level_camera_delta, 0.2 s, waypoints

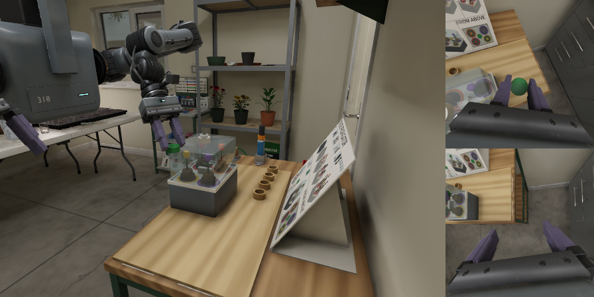R -350 149 379, 49 87 3, -22 15 -96, 94. L -127 185 594, 36 81 -47, -79 0 -61, 35. Base. Camera 436, 0 32 95, 100 0 0

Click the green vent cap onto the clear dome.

R500500500500500500500 L513479547501495501490 B500500500
